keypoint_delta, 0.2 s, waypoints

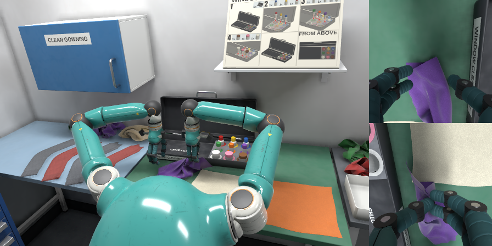R -3 607 964, 2 100 9, -34 9 -94, 0, tips 0 -4 142, 12 7 145, -12 6 144. L -164 626 1019, 0 100 -1, 43 1 90, 50, tips 0 34 145, 12 -33 147, -12 -33 147. Base. Camera 698, -3 42 91, 100 8 0

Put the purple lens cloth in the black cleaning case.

Rt500513493i500488495m500491496 L493505491503501490493499506t500501501i500500500m500500500 B500500500
